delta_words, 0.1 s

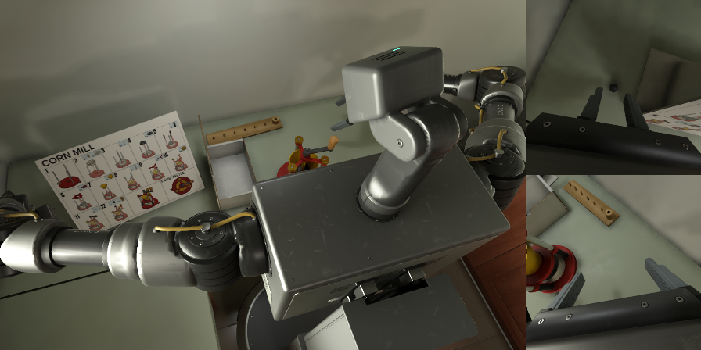R 290 992 820, -60 79 15, 24 0 97, 108. L -640 1037 414, -18 94 29, 86 1 51, 38. Base. Camera 1128, 2 87 50, 100 -2 0

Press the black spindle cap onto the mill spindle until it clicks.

R right 0 L right 3 down 36 away 2 tipaway 0 B500500500
